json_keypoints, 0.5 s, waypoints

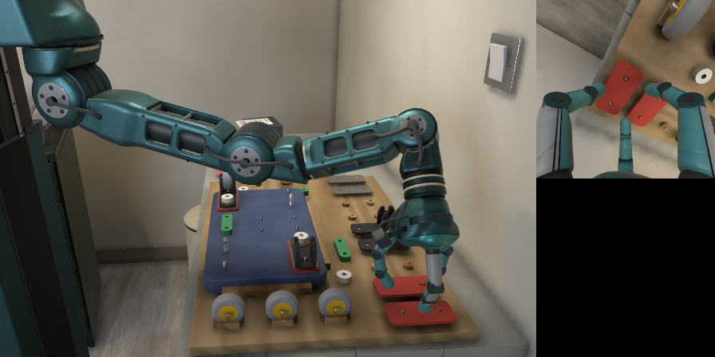R 674 -166 871, 0 0 -100, -15 99 0, 65, tips 0 -41 152, 35 20 152, -35 20 152. Base. Camera 497 -789 1323, -8 91 -40, 100 8 -1
{"arm": {"points": [673.5, -166.3, 991.4, 679.8, -208.4, 871.4, 667.4, -124.3, 871.4], "thumb": [0.0, -41.1, 152.4], "index": [35.0, 20.2, 152.1], "middle": [-35.3, 20.4, 152.3]}, "base": [0.0, 0.0, 0.000]}

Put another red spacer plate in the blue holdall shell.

{"arm": {"points": [672.8, -166.1, 965.6, 678.6, -208.2, 845.6, 666.9, -124.0, 845.6], "thumb": [0.0, -41.2, 152.3], "index": [35.1, 20.3, 152.0], "middle": [-35.3, 20.5, 152.2]}, "base": [0.0, 0.0, 0.001]}
